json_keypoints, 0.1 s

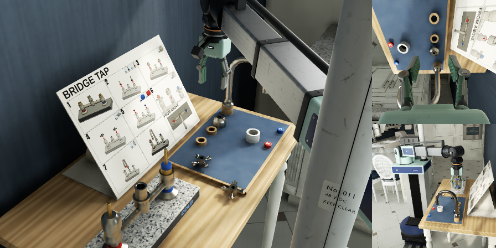R 563 595 192, 0 0 -100, -1 100 0, 56. Camera -357 144 724, 72 42 -55, 51 -86 0
{"arm": {"points": [563.3, 595.0, 312.2, 563.5, 557.3, 192.1, 562.5, 633.0, 192.2]}}

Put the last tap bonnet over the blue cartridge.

{"arm": {"points": [613.8, 598.0, 268.1, 618.2, 560.6, 148.1, 608.7, 635.6, 148.2]}}
